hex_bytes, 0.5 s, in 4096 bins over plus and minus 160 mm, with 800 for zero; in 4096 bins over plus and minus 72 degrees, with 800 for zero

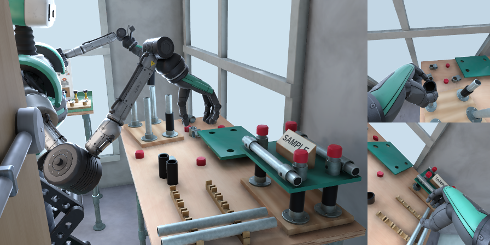R 26 284 879, 0 100 0, 90 0 44, 44, tips 15 18 125, 21 77 126, 3 76 126, -13 77 122, -28 79 109. L -164 280 1661, 21 84 -50, -88 -6 -47, 17, tips 21 -25 124, 15 -68 125, 6 -45 63, -10 -43 56, -22 -42 51. Base. Camera 566, -1 32 95, 100 3 0

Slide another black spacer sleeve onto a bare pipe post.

8008008008008008008A68008008008008008008008008008008008008008008007FA7FF8058227D7802FA67DE80E802800800800800800800800800800800800800800800800
